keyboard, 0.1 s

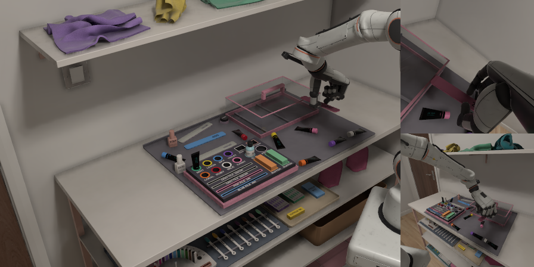R 418 811 1479, -1 100 -1, 81 2 58, 9, tips 25 46 154, 25 88 156, 9 64 89, -15 60 80, -31 59 72. Base. Camera 931, -2 52 85, 100 5 0

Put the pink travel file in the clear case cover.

> a9 w22 x9
